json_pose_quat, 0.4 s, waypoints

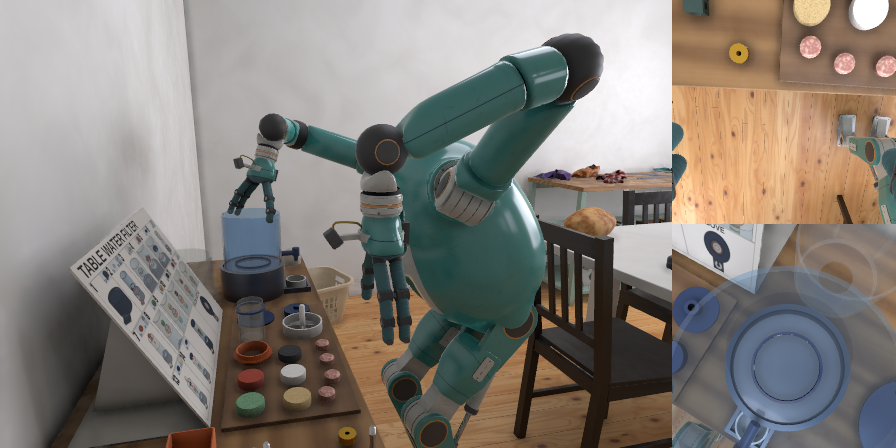R 515 -58 211, 30 21 -93, 54 -84 -1, 126, tips 0 -81 142, 12 81 142, -12 81 142. L 335 481 165, 0 0 -100, 0 -100 0, 126, tips 0 75 145, 12 -74 147, -12 -74 147. Base. Camera 515 1054 438, -19 -95 -23, -98 20 -2
{"right": {"position": [0.515, -0.058, 0.211], "rotation": [0.059, -0.942, -0.277, -0.178], "gripper": 0.126, "thumb": [0.000, -0.081, 0.142], "index": [0.012, 0.081, 0.142], "middle": [-0.012, 0.081, 0.142]}, "left": {"position": [0.335, 0.481, 0.165], "rotation": [0.002, -1.000, 0.000, -0.002], "gripper": 0.126, "thumb": [0.000, 0.075, 0.145], "index": [0.012, -0.074, 0.147], "middle": [-0.012, -0.074, 0.147]}, "base": [0.000, 0.000, 0.000]}

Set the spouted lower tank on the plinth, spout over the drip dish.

{"right": {"position": [0.517, -0.056, 0.209], "rotation": [0.050, -0.945, -0.279, -0.162], "thumb": [0.000, -0.063, 0.148], "index": [0.012, 0.068, 0.147], "middle": [-0.012, 0.069, 0.147]}, "left": {"rotation": [0.000, -1.000, 0.000, 0.000]}}
